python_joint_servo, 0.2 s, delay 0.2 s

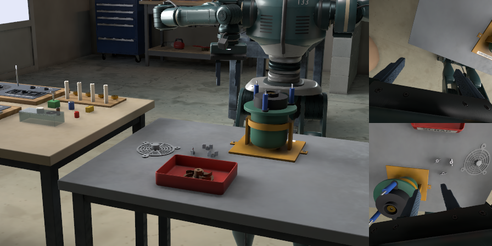R joints 90 36 -84 96 -90 95 49, 480 -146 243, 0 0 -100, 19 -98 0, 46. L joints 18 110 -8 128 112 -87 33, 299 373 310, 0 0 -100, 0 -100 0, 110. Torso joints 426. Base. Camera 2080 114 599, -93 -23 -29, -24 97 0
right.servo_j([1.568, 0.625, -1.474, 1.670, -1.564, 1.666, 0.857])
right.gripper.move(0.046)
left.servo_j([0.314, 1.921, -0.132, 2.236, 1.953, -1.517, 0.579])
left.gripper.move(0.110)
torso.move(0.426)
base.move(0.000, 0.000, 0.000)

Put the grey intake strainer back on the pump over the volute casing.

right.servo_j([1.488, 0.841, -1.508, 1.676, -1.627, 1.582, 0.645])
left.servo_j([0.314, 1.919, -0.135, 2.238, 1.949, -1.514, 0.581])
torso.move(0.428)
